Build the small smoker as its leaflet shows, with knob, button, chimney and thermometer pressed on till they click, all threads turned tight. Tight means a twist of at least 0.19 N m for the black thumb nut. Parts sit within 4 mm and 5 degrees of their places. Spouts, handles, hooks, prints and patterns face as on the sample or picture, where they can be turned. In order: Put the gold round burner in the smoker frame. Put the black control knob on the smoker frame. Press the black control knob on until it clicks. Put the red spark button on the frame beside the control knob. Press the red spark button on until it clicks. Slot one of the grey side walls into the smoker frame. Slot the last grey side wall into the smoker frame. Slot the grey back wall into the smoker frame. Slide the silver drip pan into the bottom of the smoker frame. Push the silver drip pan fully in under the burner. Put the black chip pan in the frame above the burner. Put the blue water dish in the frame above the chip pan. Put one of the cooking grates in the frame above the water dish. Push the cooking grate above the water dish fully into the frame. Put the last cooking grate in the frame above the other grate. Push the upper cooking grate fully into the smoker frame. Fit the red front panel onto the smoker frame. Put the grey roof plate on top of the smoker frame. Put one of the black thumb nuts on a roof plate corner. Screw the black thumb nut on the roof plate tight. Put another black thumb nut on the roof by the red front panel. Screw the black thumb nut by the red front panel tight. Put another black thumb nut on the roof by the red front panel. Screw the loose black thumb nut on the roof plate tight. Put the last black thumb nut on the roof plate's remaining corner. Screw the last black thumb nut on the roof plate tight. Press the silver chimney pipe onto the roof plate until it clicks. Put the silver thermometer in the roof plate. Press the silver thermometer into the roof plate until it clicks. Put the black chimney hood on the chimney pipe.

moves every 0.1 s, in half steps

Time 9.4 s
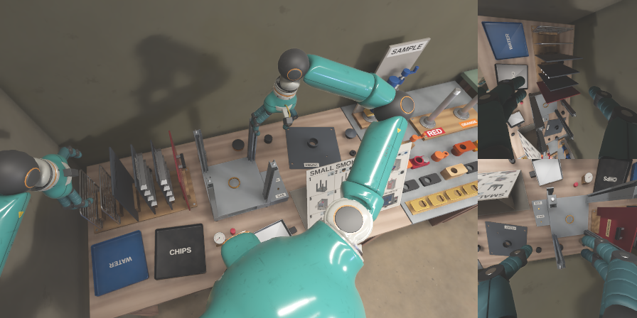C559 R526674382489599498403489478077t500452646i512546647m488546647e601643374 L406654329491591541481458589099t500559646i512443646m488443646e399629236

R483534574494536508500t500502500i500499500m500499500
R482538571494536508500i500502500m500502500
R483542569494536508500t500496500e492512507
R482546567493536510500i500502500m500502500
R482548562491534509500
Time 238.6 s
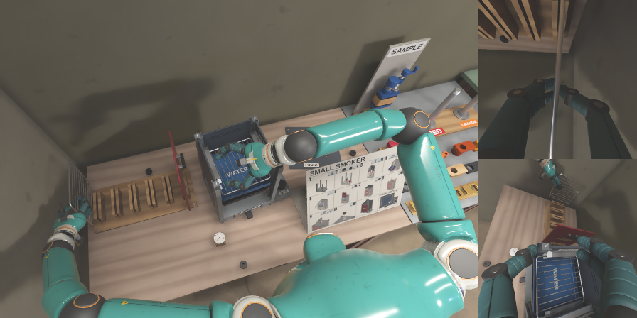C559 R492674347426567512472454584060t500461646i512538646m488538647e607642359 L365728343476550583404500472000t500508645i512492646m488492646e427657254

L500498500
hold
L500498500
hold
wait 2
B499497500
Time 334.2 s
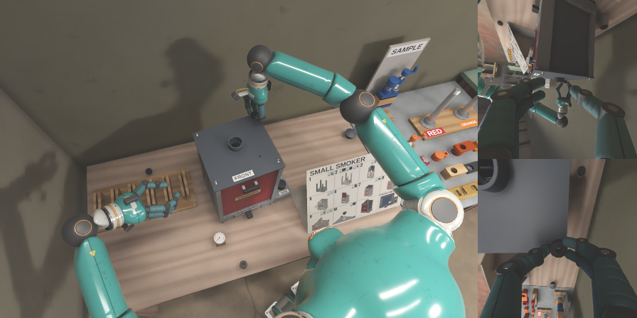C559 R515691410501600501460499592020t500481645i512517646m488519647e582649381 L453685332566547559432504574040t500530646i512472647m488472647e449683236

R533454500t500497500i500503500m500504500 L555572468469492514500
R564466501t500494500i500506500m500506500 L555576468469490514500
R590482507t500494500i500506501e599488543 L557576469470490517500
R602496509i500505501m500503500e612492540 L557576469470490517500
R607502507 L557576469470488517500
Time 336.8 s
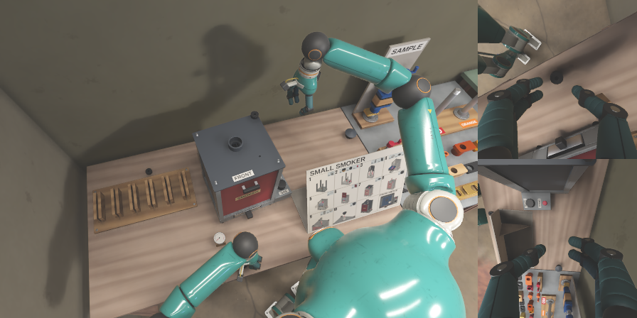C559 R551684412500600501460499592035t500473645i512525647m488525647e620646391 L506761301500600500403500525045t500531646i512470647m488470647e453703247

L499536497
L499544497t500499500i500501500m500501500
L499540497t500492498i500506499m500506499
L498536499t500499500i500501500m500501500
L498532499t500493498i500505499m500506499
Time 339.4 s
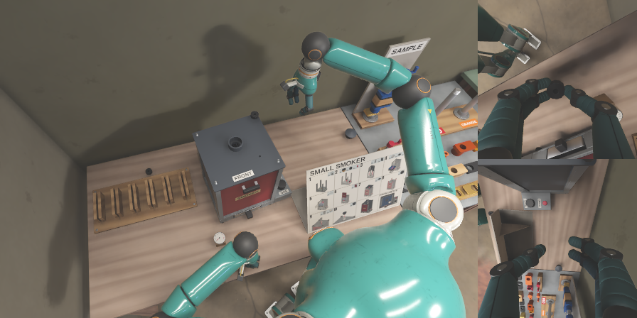C559 R551684412501600501460499592035t500473645i512525647m488525647e620646391 L506761303500600501403500524017t500517645i512483646m488483646e454704249

L515402534500488500500t500492497i500506498m500507498
L518398537500486500500e499456568
L520398538498486499500t500491497i500507498m500508498e498434570
L519400540498486499500m500508497e499416568
L518402542500484500500t500490496i500508497m500509497e503404563
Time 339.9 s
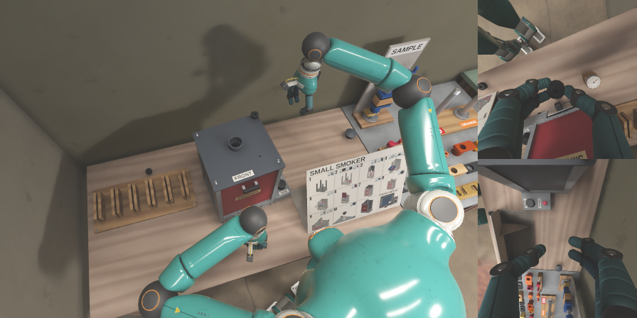C559 R551683412500600501460499592035t500473645i512525647m488525647e620645391 L511734312500600500401500512017t500517645i512483646m488483646e453688266

L521406545500484500500i500507498m500508497e507400559
L522404551500484500500t500491497e515404556
L523408553500486500500e524410551
L524410556500486500500e530410548
L528416562501484498500e537408544
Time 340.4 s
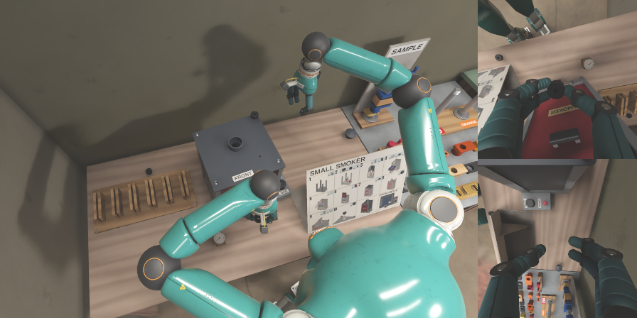C559 R551683412500600501460499592035t500473645i512525647m488525647e620645391 L516711324500600500400500500017t500517645i512483646m488483646e458663281

L529420569501484498500i500506498m500507498e542420547
L530426576500484500500t500492497e549424546
L531434579500486500500e555438548
L530440585502486501500e563452554
L531452588500486500500e568454552
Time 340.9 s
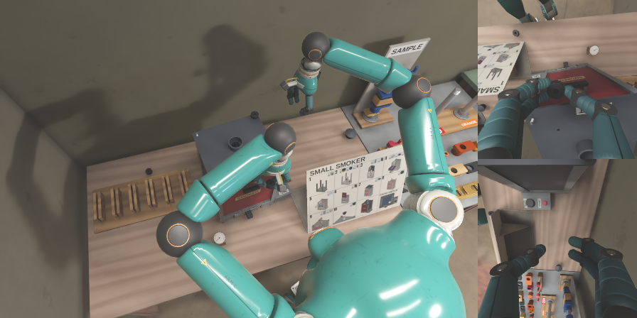C559 R551684412501600501460499592035t500473645i512525647m488525647e620646391 L525690346500600500401500484017t500518645i512483646m488483646e472645295

L531462592500484500500e573460550
L528474591502486501500
L520490574502490501500
L512506550503494499500
L505506527503496499500
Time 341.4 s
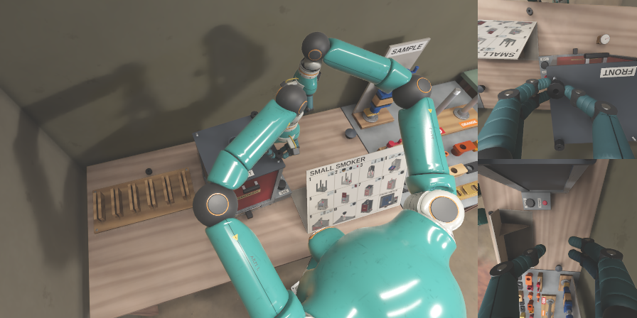C559 R552684413501600501460499592035t500473645i512525647m488525647e620645391 L532685366500600499404500474017t500518645i512483646m488483646e489640307

hold
L499500502
hold
hold
hold
hold
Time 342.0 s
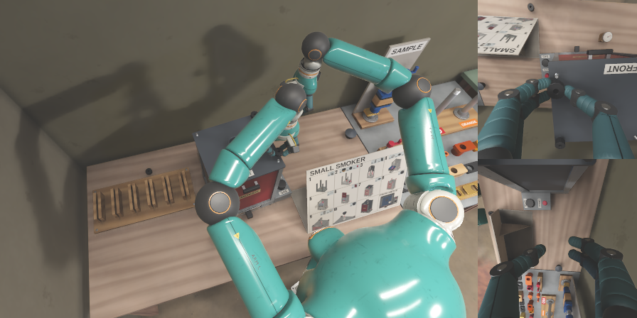C559 R551684413501600501460499592035t500473645i512525647m488525647e620645391 L532685368501600500404501473017t500518645i512483646m488483646e489640307

L503508493
L505516485
L504518486
L502514492
L501512498
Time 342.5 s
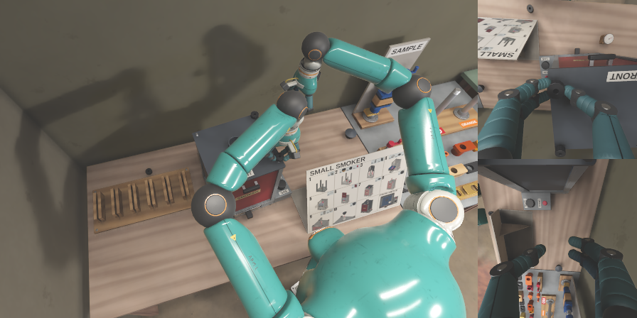C559 R551684412500600501460499592035t500473645i512525647m488525647e620645391 L533688365501600500404501473017t500518645i512483646m488483646e487641306

L500512500
L500510500
L500508500
L500506500
hold
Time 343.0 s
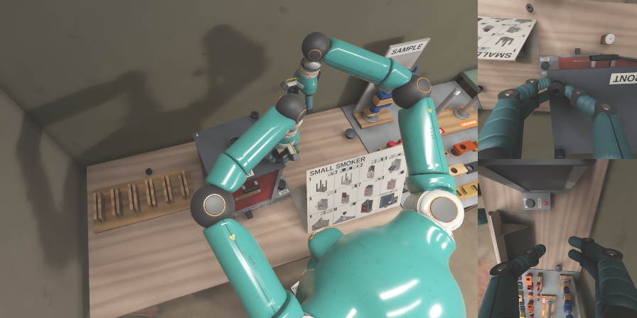C559 R551684412500600501460499592035t500473645i512525647m488525647e620645391 L533691365501600500404501473017t500518645i512483646m488483646e487643306

hold
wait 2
L500502500500510500500t500496499i500503499m500503499
L500502500500522500500t500500501i500501500m500501500
L500502500500542500500t500499500
L499502502499564502500i500501500m500501500
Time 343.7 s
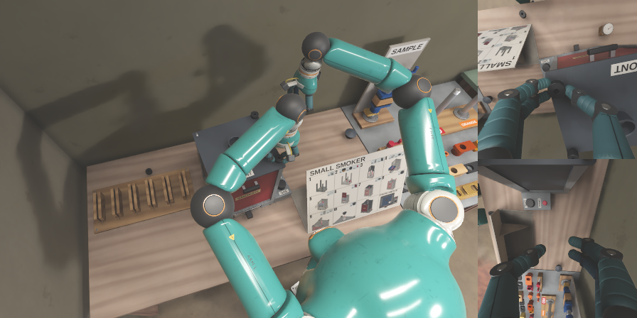C559 R551684413500600501460499592035t500473645i512525647m488525647e620645391 L533691365501600500401501489019t500519646i512483646m488483646e486643307

L499502502499586502500t500498499
L500502500500600500500
L500502500500606500500
L500502500500608500500
L500502500500608500500t500497499i500502499
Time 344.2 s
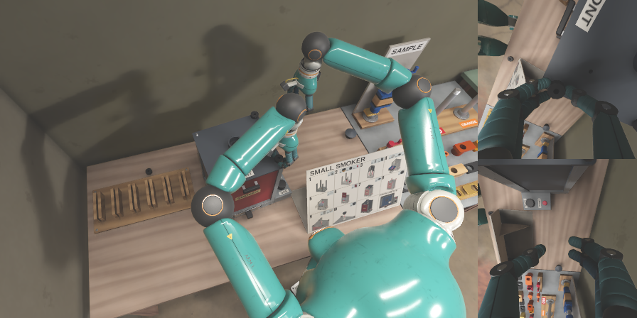C559 R551684413500600501460499592035t500473645i512525647m488525647e620645391 L533691365501600500437500577019t500519646i512482646m488483646e486647308

L500502500500608500500
L500502500500608500500m500502500
L500502500500608500500t500496499i500502500e499494497
L500502500502608501500i500503500
L500502500502608501500m500502499
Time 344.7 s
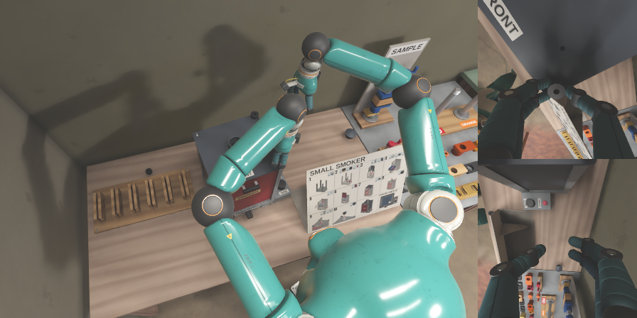C559 R551684413501600501460499592035t500473645i512525647m488525647e620646391 L533691365501600500521500598019t500519646i512483646m488483647e486648309

L500502500500608500500i500503499m500503499e501504503
L500502500500606500500t500495498e501490498
L500502500500608500500
L500502500500608500500
L500502500500608500500i500503499m500503499
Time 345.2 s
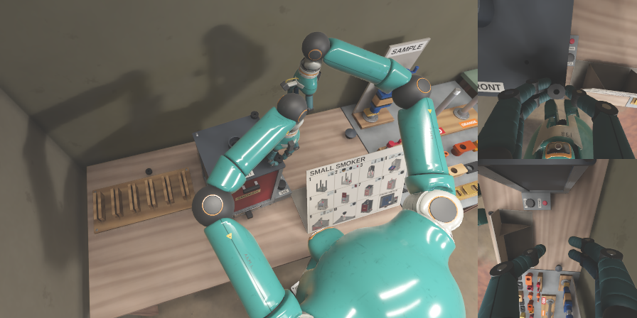C559 R551684412500600501460499592035t500473645i512525647m488525647e620646391 L534691365501600500596499527018t500519645i512483646m488483646e486649309

L500502500502608501500t500495498e498492495
L500502500502608501500t500494498
L498500499500608500500
L498502499498608499500
L499502502500608500500e500490496
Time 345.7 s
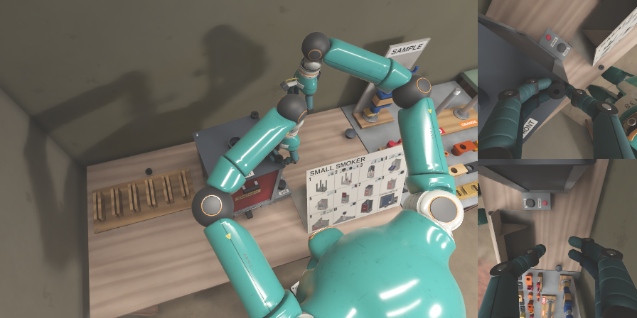C559 R551684413501600501460499592035t500473645i512525647m488525647e620646391 L533691365501600500575500434018t500518645i512483646m488483646e486650309

L498500499500608500500i500504499m500504499
L498500499500608500500t500493498
L499500502500608500500
L499498502500606500500
L500498500500592500500t500493498
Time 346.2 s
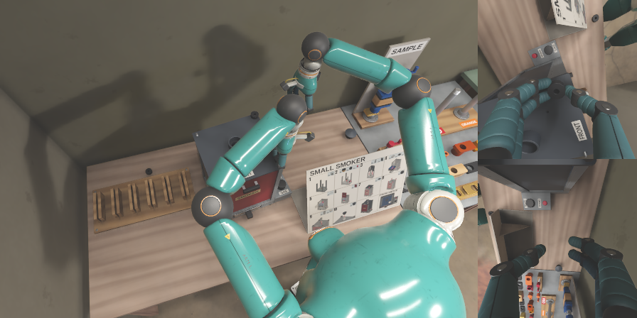C559 R551684412501600501460499592035t500473645i512525647m488525647e620645391 L533691365500600500488500401018t500518645i512483646m488483646e486650309

L500496500500576500500
L499496502500554500500
L500494500500532500500t500492498m500505499
L500494500500514500500
L500496500500506500500i500505498
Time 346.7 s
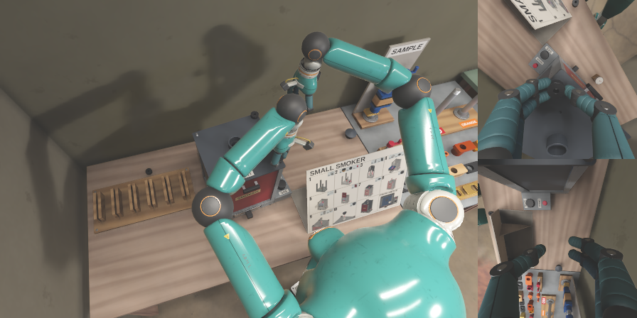C559 R551684413500600501460499592035t500473645i512525647m488525647e620645391 L533691365500600500454500411018t500518646i512483646m488483647e486652309

Lt500492497m500505498
hold
Lt500495497i500502498m500502498
L500500500t500500497i500497498m500497498
L500502500500498500500t500502497i500496499m500496498
L502502501500490500500t500503498i500495500m500495499
L502504501500478500500t500503500i500495501m500496500
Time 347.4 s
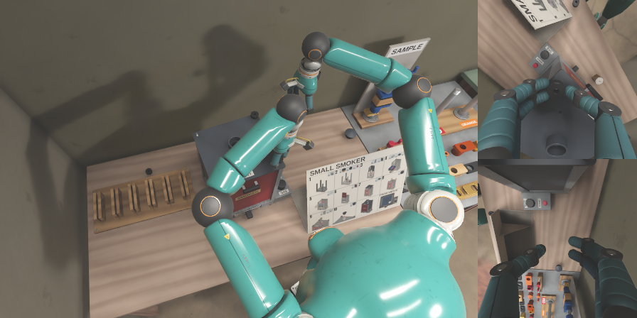C559 R551684412500600501460499592035t500473645i512525647m488525647e620645391 L533691365500600500456500410024t500520643i512479645m488479645e486652309

L500502500500458500500t500504501i500497501m500497501e499490497
L500500500500438500500t500504502
L500500500500418500500m500499501
L500500500500404500500i500500501
L500500500500398500500
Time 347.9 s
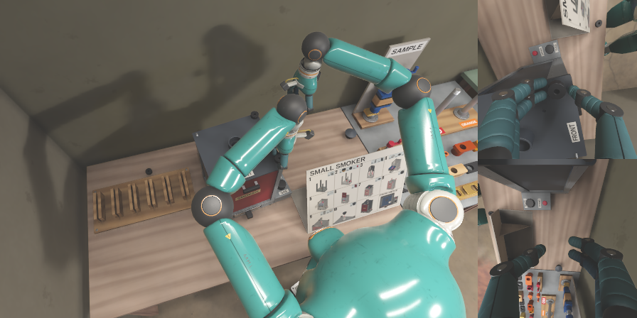C559 R551684412500600501460499592035t500473645i512525647m488525647e620645391 L533691365500600500507500400032t500525645i512476646m488476646e486649309

L502500501500396500500
L502500501500396500500
L500500500500398500500
L500500500502398501500e501480494
L500500500502398501500
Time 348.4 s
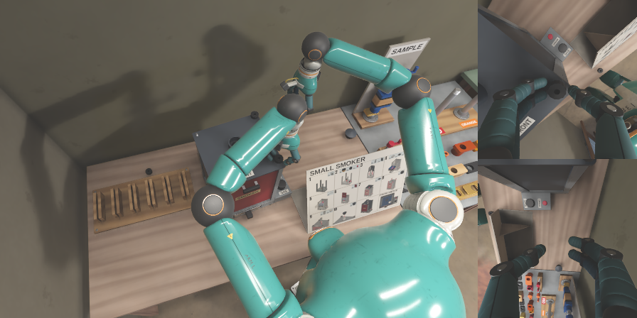C559 R551684413501600501460499592035t500473645i512525647m488525647e620646391 L533691365500600500590500456032t500525645i512476647m488476646e487646308

L502500501500396500500
L501498503501396498500
L499500502500398500500
L499500502500398500500
L499500502500396500500e506476492
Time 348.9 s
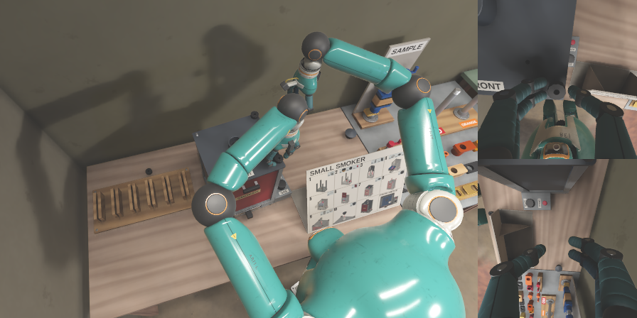C559 R551684413500600501460499592035t500473645i512525647m488525647e620646391 L534691365500600500588500547032t500525645i512476647m488476646e488642307

L498500499500396500500
L500498500500398500500
L500502500500398500500
L499500502500396500500
L497500501500396500500
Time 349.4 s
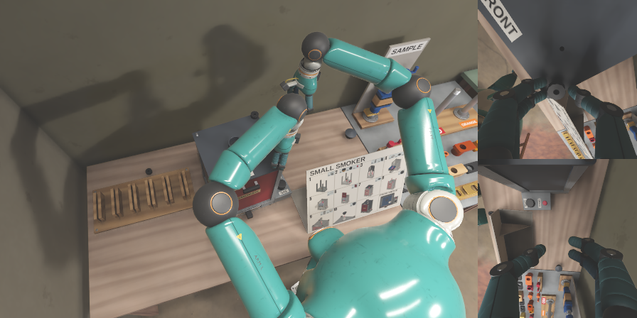C559 R551684413501600501460499592035t500473645i512525647m488525647e620646391 L533691366500600500512500599032t500525645i512476647m488476646e489636305

L498500499500398500500
L498500499500398500500
L500500500500398500500
L500498500500398500500t500496500i500505499m500503500e513472491
L500500500500410500500i500506499m500504500
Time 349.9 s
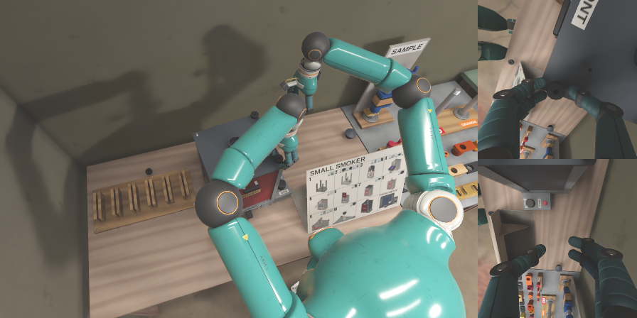C559 R551684412501600501460499592035t500473645i512525647m488525647e620645391 L533691365500600500434500575032t500525645i512476647m488476646e491631303

L499498497500426500500t500496500i500505500m500504500
L499502497500448500500t500496500i500503500m500504500
L500500500500470500500t500496499
L499500502500494500500t500488496i500509497m500509497
L500500500500516500500t500487495i500510497m500509497
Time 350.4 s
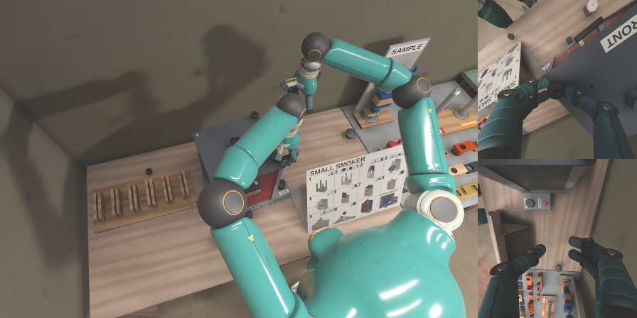C559 R551684412501600501460499592035t500473645i512525647m488525647e620645391 L533691365500600500406500534019t500518645i512482646m488482646e493628302

L500500500500542500500t500490496
L502498501500564500500
L502498501500582500500t500491497m500506498
L502500501500596500500t500492498i500507498
L502500501500602500500m500505499
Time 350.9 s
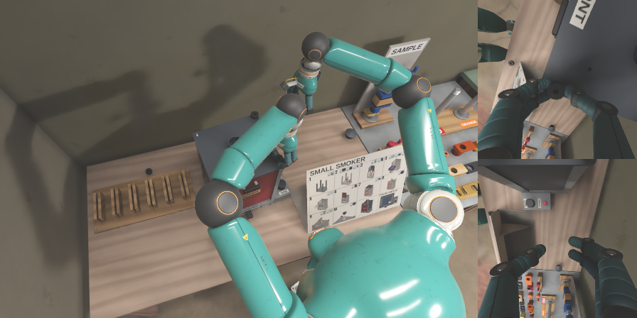C559 R551684413500600501460499592035t500473645i512525647m488525647e620645391 L533691365500600500443500582017t500518645i512483646m488483646e490632304

L502500501500602500500t500493498i500506498
L500500500500602500500t500494498m500504499
L500500500500604500500t500495498i500505499m500503499
L501500498500604500500t500496499i500504499
L501500498500604500500t500497499m500502499
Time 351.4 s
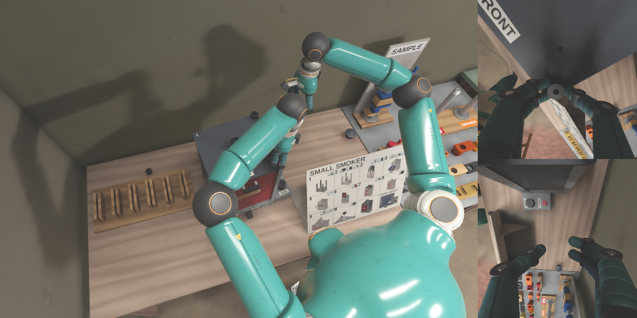C559 R552684413500600501460499592035t500473645i512525647m488525647e620645391 L533691366500600500524500597018t500518645i512483646m488482646e488638306

L501500498500602500500i500503499e496514505
L500500500500602500500t500497499m500501500
L500500500500604500500i500502499
L500500500500604500500
L499500497500602500500
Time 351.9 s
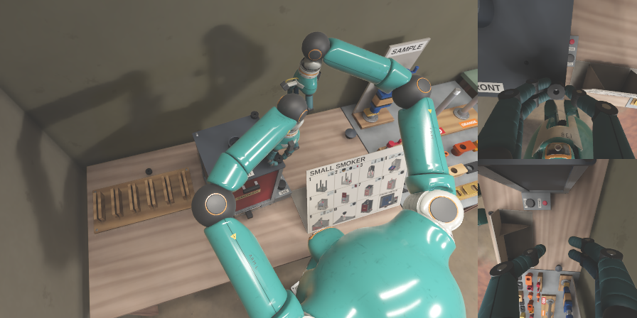C559 R551684412500600501460499592035t500473645i512525647m488525647e620645391 L534691365501600500596499528019t500519645i512483646m488482646e487643307

L498500499500602500500
L498502499500604500500
L498500499500604500500e500508504
L498500499500602500500i500503499
L498502499500602500500t500495498m500502499
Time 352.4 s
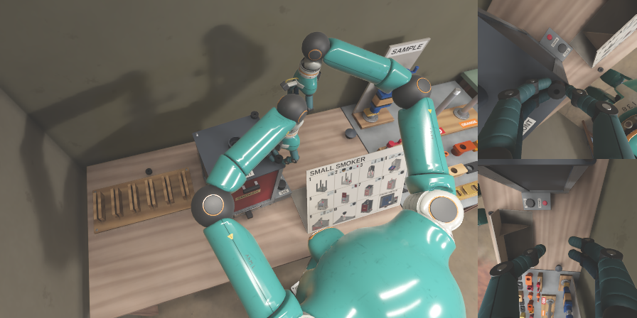C559 R552684412500600501460499592035t500473645i512525647m488525647e620646391 L533691365501600500579500438019t500519645i512483646m488482646e486646308

L498502499500604500500t500494498i500504499
L498500499500604500500t500495498i500503499
L497500501500604500500t500494498i500504499m500503499
L497500501500600500500
L497500501500590500500t500495498m500502499
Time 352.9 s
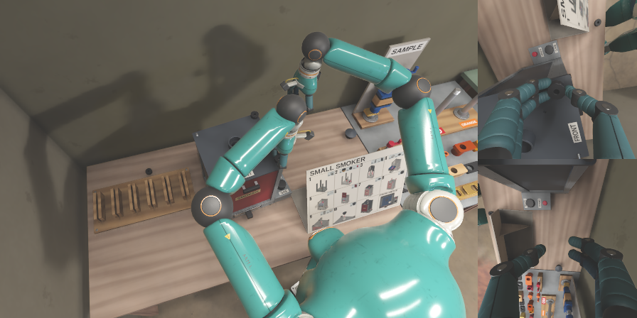C559 R551684412500600501460499592035t500473645i512525647m488525647e620646391 L533691365501600500505500400018t500518645i512483646m488483646e486651309

L499500502500576500500t500496498i500503499
L499500502500552500500t500499500i500501500m500501500
L499500502502532501500t500501500i500499500m500499500
L500500500502516501500t500502500i500498500m500498500
Lt500503500i500496500m500496500
